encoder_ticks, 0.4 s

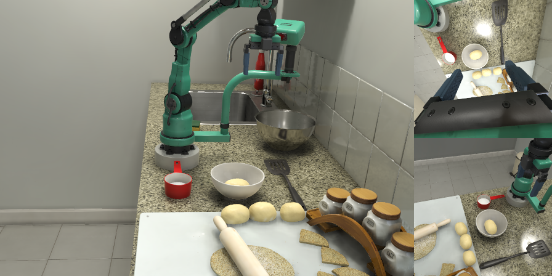R joints -52 4 53 0 90 52, 167 217 344, 0 0 -100, 0 100 0, 76. Camera 1301 -46 590, -93 10 -36, 9 99 4
1452,2090,2654,2049,3071,2644,76

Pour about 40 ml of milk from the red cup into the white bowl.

1464,2055,2676,2048,3071,2632,71
